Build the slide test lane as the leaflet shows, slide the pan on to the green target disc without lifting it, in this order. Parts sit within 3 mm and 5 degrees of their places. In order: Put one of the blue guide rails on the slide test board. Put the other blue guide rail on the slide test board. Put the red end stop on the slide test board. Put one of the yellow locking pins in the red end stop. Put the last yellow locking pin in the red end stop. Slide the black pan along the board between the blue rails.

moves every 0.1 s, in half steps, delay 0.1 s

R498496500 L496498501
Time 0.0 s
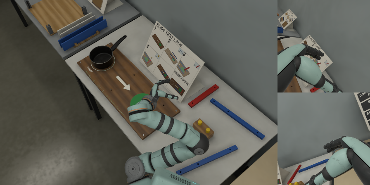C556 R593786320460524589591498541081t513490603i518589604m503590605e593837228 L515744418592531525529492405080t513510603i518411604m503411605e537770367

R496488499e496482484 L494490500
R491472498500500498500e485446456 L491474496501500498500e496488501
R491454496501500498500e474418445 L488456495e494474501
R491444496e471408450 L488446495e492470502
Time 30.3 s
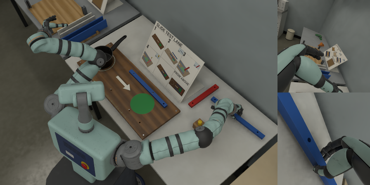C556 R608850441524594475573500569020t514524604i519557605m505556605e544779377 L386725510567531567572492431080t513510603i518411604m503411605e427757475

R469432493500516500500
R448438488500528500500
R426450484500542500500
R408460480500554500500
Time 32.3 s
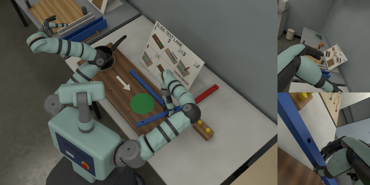C556 R504833442467594491526500404020t513524604i520556605m506556605e534773402 L386725511567531567572492431080t513510603i518411604m503411605e427757475

R397508532500562502500
R398508536500562502500
R399506540501562504500e485590524
R402506543501562504500e477590524
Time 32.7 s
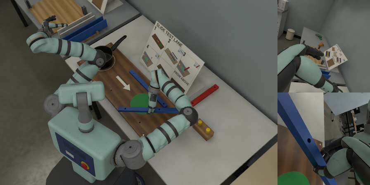C556 R482835450467594507480500402020t513524604i520556605m506556605e532790408 L386725511567531567572492431080t513510603i518411604m503411605e427757475

R402508545501562504500
R403508547500562502500
R405508551500560502500
R413512549501558504500
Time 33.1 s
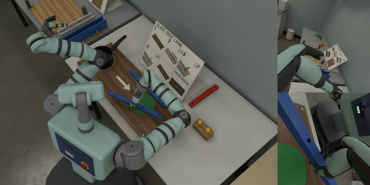C556 R464837460473594519444500417020t513524604i520556605m506556605e527802412 L386725511567531567572492431080t513510603i518411604m503411605e427757475

R430516540503548503500
R450516529502534501500
R471516516500518502500
R487512505502508501500t501508498
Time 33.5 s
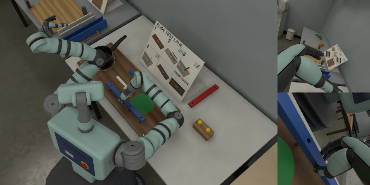C556 R451842469479594527421500439020t513524604i520556605m506556605e519813417 L385725511567531567572492431080t513510603i518411604m503411605e427757475

R496506499502504501500
hold
hold
hold
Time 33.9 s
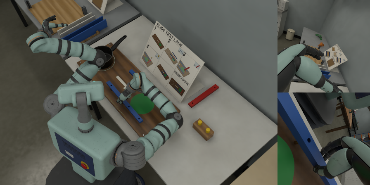C556 R450843469479594528420500440020t513524604i520556605m506556605e519814416 L386725511567531567572492431080t513510603i518411604m503411605e427757475

hold
hold
R501498496
hold
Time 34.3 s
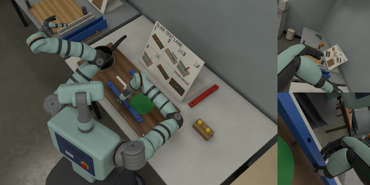C556 R450843469479594528420500440020t513524604i520556605m506556605e519814416 L385725511567531567572492431080t513510603i518411604m503411605e427757475

hold
hold
R500502498500498500500
R500508498
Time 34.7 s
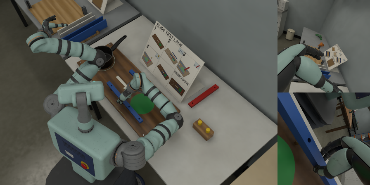C556 R450844469479594528420500440020t513524604i520556605m506556605e519814416 L386725511567531567572492431080t513510603i518411604m503411605e427757475

R498512499500498502500
R498512499
R500508498
R500504498
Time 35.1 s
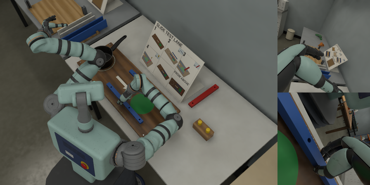C556 R450847469478593528421499439020t513524604i520556605m505556605e518816416 L386725511567531567572492431080t513510603i518411604m503411605e427757475

R499502496
R497502497500498498500
R497502497
R495502495
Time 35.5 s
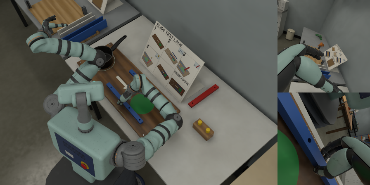C556 R450847469478594528421500439020t513523604i520556605m505556605e518816416 L386725511567531567572492431080t513510603i518411604m503411605e427757475

R495502495498498499500
R495502495
R497498495500498498500
R497498495
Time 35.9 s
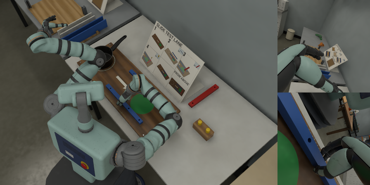C556 R449848468479594526422500438020t513523604i520556605m505556605e517816417 L386725511567531567572492431080t513510603i518411604m503411605e427757475

R500498498500500502500
R502498500503502503500
R501498498
hold
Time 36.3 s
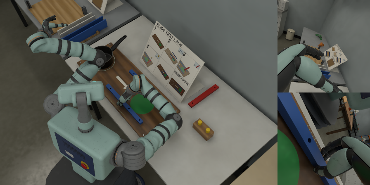C556 R449848468478594528421500438020t513523604i520556605m505556605e518816416 L385725511567531567572492431080t513510603i518411604m503411605e427757475

hold
R500504498502500500500
R499512496504500501500t501507499i500498500m500497499
R499506496t500502500i500499500m500499500
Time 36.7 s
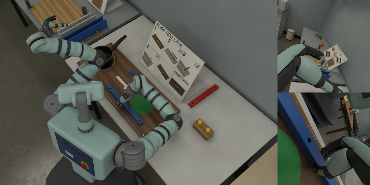C556 R449850468478593529421500438020t513523604i520556605m506556605e518818415 L385725511567531567572492431080t513510603i518411604m503411605e427757475

Rt500499500i500501500m500501500
R500492498t500499500m500501500
R500488498t500501500i500499500m500499500
R500480498t500500499i500500499m500500499
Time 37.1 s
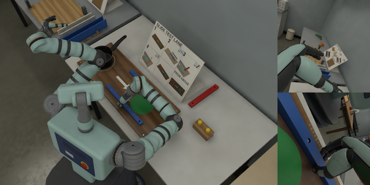C556 R449849468477593529421501438023t513522604i520557605m506557605e518818415 L386725511567531567572492431080t513510603i518411604m503411605e427757475

R503470495500502500500t500498500i500502500m500502500
R519458487500508500500t500491500i500509500m500509500
R537452476500514498500t500496500i500504500m500504500
R563458462500522498500t500493500i500506500m500507500e549496449
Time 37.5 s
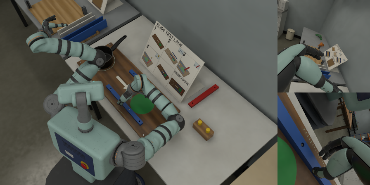C556 R454841466480593531418501443033t513517604i520563605m506563605e523814412 L385725511567531567572492431080t513510603i518411604m503411605e427757475

R585466452498530500500e559504421
R602478448498536500500e563502404
R611486449498538499500e558498395
R614490455496540499500
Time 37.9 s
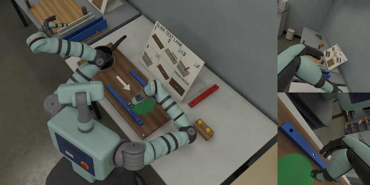C556 R476836455489593534406501466041t513513604i520566605m506567605e536814391 L386725511567531567572492431080t513510603i518411604m503411605e427757475

R616490461496542501500
R618492468498544500500
R622494476496546499500
R622496484496546499500
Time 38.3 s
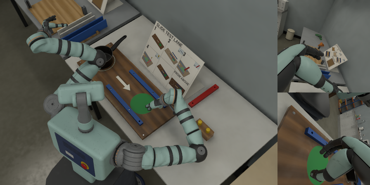C556 R502834448500594534400500499041t513513604i520566605m506567605e543811369 L386725510567531567572492431080t513510603i518411604m503411605e427757475

R622498494498548499500
R623500504498552499500
R621502513496554501500
R619506524496556501500
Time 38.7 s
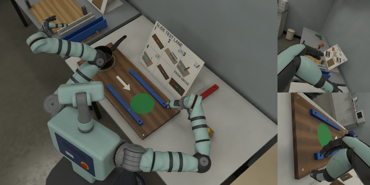C556 R530835449511595530407499537041t513513604i520566605m506567605e544808359 L386725510567531567572492431080t513510603i518411604m503411605e427757475

R615508533498556499500
R606510546500556498500
R598514560500554500500
R586520573500542498500
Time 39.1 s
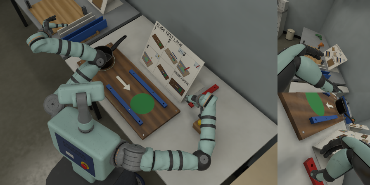C556 R554838458520596521430499571041t513513604i520566605m506567605e544808366 L386725510567531567572492431080t513510603i518411604m503411605e427757475

R574524582500530498500
R553528581500518498500
R534530572
R517524549
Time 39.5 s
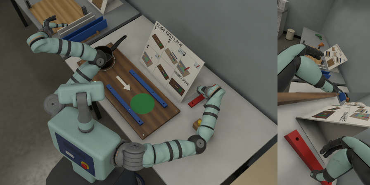C556 R568845475522596517440499580041t513513604i520566605m506567605e540808387 L386725511567531567572492431080t513510603i518411604m503411605e427757475

R505516528501502496500
R501508512
R497500503
hold
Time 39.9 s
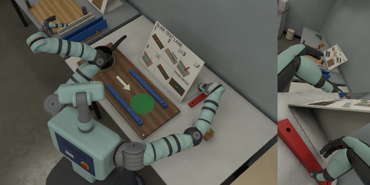C556 R569847479523596517441500581041t513513604i520566605m506567605e538808392 L386725510567531567572492431080t513510603i518411604m503411605e427757475

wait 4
R496496499
hold
hold
hold
R496504499t500502500m500499500
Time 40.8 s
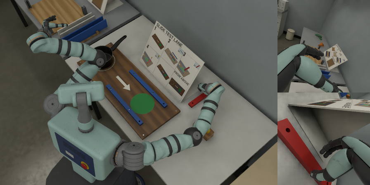C556 R569847480524596517441500581041t513513604i520566605m506567605e538808391 L386725510567531567572492431080t513510603i518411604m503411605e427757475

R494514500500498500500t500507500i500497501m500497500
R494522500t500502500i500500501m500499500
R496524499t500505500i500497500m500498500
R498520499t499500500i500499500m500499500
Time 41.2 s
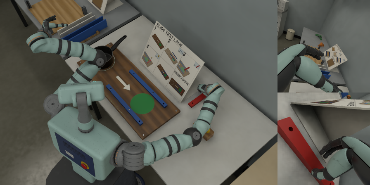C556 R568851480523596517440500580036t513516604i520565606m506565605e537811392 L386725510567531567572492431080t513510603i518411604m503411605e427757475

R498514499t500504500i500497500m500498500
Rt500499500i500499500
Rt500498500
Rt500501500i500497500m500498500
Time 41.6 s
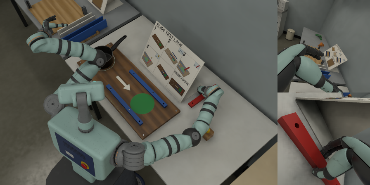C556 R568855480524596517440500580033t513517604i520563605m506563605e537812392 L386725510567531567572492431080t513510603i518411604m503411605e427757475

Rt500504500i500495500m500495500
Ri500494500
Rt500504500i500494500m500495500
Rt500501500i500498500m500499500
